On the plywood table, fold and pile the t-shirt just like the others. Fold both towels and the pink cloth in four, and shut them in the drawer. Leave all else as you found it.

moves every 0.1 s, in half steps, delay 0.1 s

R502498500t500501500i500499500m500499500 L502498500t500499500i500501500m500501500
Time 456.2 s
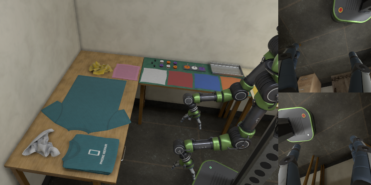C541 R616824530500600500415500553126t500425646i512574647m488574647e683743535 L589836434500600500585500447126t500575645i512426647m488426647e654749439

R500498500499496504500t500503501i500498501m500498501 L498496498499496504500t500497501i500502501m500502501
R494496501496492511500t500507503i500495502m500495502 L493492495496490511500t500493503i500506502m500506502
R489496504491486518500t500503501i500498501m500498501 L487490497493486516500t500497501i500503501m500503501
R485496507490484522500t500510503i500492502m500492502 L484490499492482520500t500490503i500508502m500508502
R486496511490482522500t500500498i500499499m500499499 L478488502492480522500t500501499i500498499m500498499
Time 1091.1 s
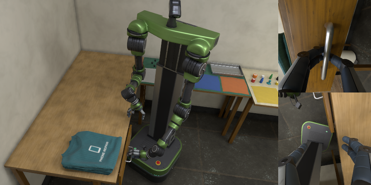C541 R509822542500600500404500528091t500445646i512554647m488554647e513781629 L496869487401511510511599499000t500502642i512500643m488499644e591787529

L463496499
L467496499
hold
L479496498
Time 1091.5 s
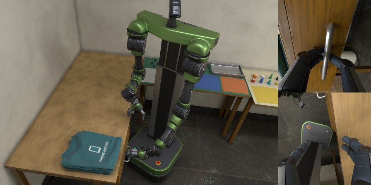C541 R509822542500600500404500528091t500445646i512554647m488554647e513781629 L493869487401511510511599499000t500502642i512500644m488500644e589787528

hold
hold
hold
L483496497
L481496498
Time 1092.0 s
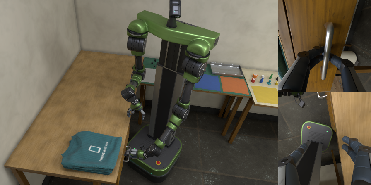C541 R509822542500600500404500528091t500445646i512554647m488554647e513781629 L493869487401511510511599499000t500502642i512500644m488500644e589787527

L477496498
L473496499
L469496498
L469496498
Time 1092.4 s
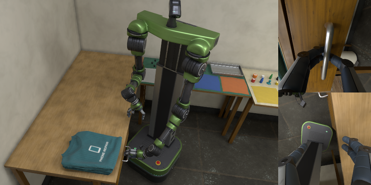C541 R509822542500600500404500528091t500445646i512554647m488554647e513781629 L491869488401511510511599499000t500502642i512500644m488499644e588786527

L467496499
L467496499
L467496499
L469496500
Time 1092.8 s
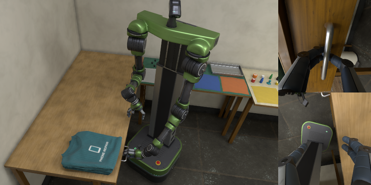C541 R509822542500600500404500528091t500445646i512554647m488554647e513781629 L488869488401511510511599499000t500501642i512500644m488499644e586786525

L473496499
L475496499
hold
hold
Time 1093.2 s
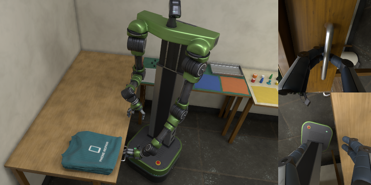C541 R509822542500600500404500528091t500445646i512554647m488554647e513781629 L486869488401511510511599499000t500501642i512500644m488500644e585786525

L485496497
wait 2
L483496497
L481496498
L477496498
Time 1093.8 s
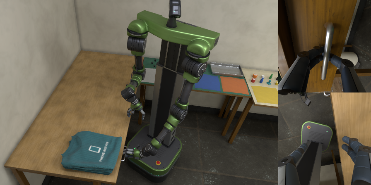C541 R509822542500600500404500528091t500445646i512554647m488554647e513781629 L485869488401511510511599499000t500501642i512500644m488500644e584786524

L475496499
L475496499
L473496499
L473496499
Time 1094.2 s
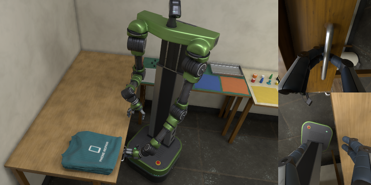C541 R509822542500600500404500528091t500445646i512554647m488554647e513781629 L483869489401511510511599499000t500501642i512500644m488499644e583786524

L473496499
L475496499
L477496498
hold
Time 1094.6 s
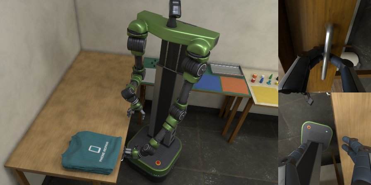C541 R509822542500600500404500527091t500445646i512554647m488554647e513781629 L482869489401511510511599499000t500501642i512500643m488499644e582786523

hold
hold
L485496497
L495496497i500513494m500512494
L504496497t500489494i500508496m500507496
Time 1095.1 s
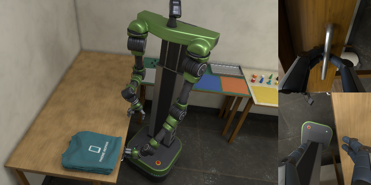C541 R509822542500600500404500528091t500445646i512554647m488554647e513781629 L482869489401511510511599499000t500501642i512500644m488500644e582786523

L512496498t500501500i500497501m500497500
L512498498t500517503i500485502m500485502
Lt500520503i500480502m500481502
Lt500524502i500476502m500476502
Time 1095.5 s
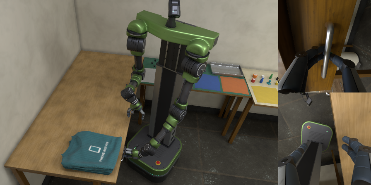C541 R508822542501600500404501528091t500445646i512554647m488554647e513781629 L483869488401510510510599499010t500514645i512488645m488488646e584786524

Lt500517501i500481501m500482501
hold
Li500492500
hold
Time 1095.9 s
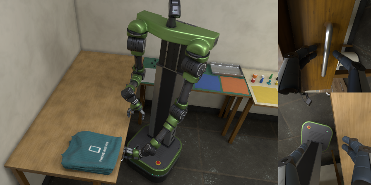C541 R509822542500600500404500528091t500445646i512554647m488554647e513781629 L484869488401510510510599499043t500531646i512471646m488470647e584786524

Li500496501
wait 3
Rt500499500m500501500 L510498500
Ri500501500 L520498500i500499500
Rm500501500 L532498498
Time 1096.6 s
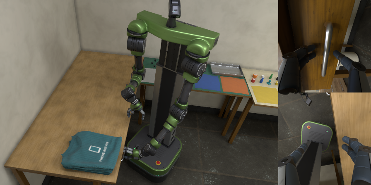C541 R509822542500600500404500528092t500445646i512554647m488554647e513781629 L484869488401510510510599499046t500531646i512467647m488470647e585786525

Rt500499500m500501500 L542500498i500502500
L548500496i500502500
Rt500499500i500501500m500502500 L552500496
L552498496
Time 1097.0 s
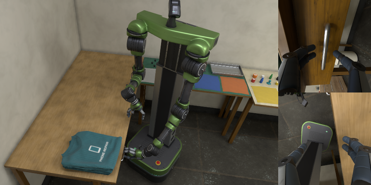C541 R509822542500600500404500528094t500444646i512555647m488555647e513781629 L491869487401511510510599499045t500531646i512469647m488470647e589787527

Rt500499500i500501500 L551500498
L544498497
Rt500498500i500501500m500501500 L538500498t500503500i500497500m500497500
L530496498
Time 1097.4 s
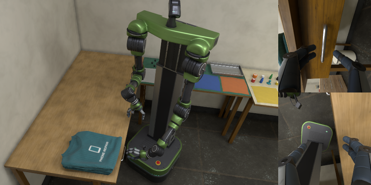C541 R509822542500600500404500528095t500443646i512556647m488556647e513781629 L498869487401511510511599499045t500531646i512469647m488470647e592787530

Ri500502500m500501500 L526496499t500504500i500497500m500496500
L526492499t500505500i500496500m500495500
Rm500501500 L528490496
L534490497t500505500i500495500m500495500
